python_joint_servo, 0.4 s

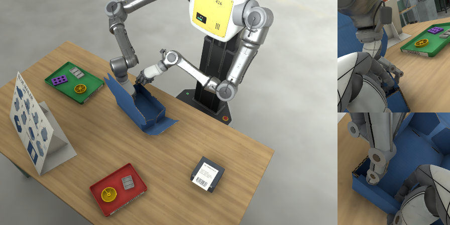R joints 50 47 -70 101 70 -63 -21, 576 -184 823, -4 -35 -94, 12 93 -35, 2, tips 17 36 121, 20 60 119, 7 49 68, -11 47 61. L joints 26 10 -71 108 -14 -73 72, 474 -155 881, 16 -29 -94, -93 29 -24, 49, tips 11 -5 134, 16 -93 136, 6 -47 80, -11 -43 71. Torso joints 798. Base. Camera 1223 614 2052, -47 -36 -81, -65 76 4
right.servo_j([0.869, 0.824, -1.214, 1.768, 1.217, -1.104, -0.373])
right.gripper.move(0.002)
right.move_thumb(0.017, 0.036, 0.121)
right.move_index(0.020, 0.060, 0.119)
right.move_middle(0.007, 0.049, 0.068)
right.move_ring(-0.011, 0.047, 0.061)
left.servo_j([0.462, 0.168, -1.245, 1.891, -0.251, -1.270, 1.257])
left.gripper.move(0.049)
left.move_thumb(0.011, -0.005, 0.134)
left.move_index(0.016, -0.093, 0.136)
left.move_middle(0.006, -0.047, 0.080)
left.move_ring(-0.011, -0.043, 0.071)
torso.move(0.798)
base.move(0.000, 0.000, 0.000)

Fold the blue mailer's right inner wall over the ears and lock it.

right.servo_j([0.864, 0.822, -1.213, 1.762, 1.215, -1.095, -0.376])
right.gripper.move(0.000)
right.move_thumb(0.018, 0.047, 0.118)
right.move_index(0.020, 0.057, 0.118)
right.move_middle(0.007, 0.048, 0.067)
right.move_ring(-0.011, 0.046, 0.061)
left.servo_j([0.455, 0.170, -1.245, 1.863, -0.238, -1.250, 1.258])
left.move_index(0.016, -0.097, 0.136)
left.move_middle(0.006, -0.047, 0.081)
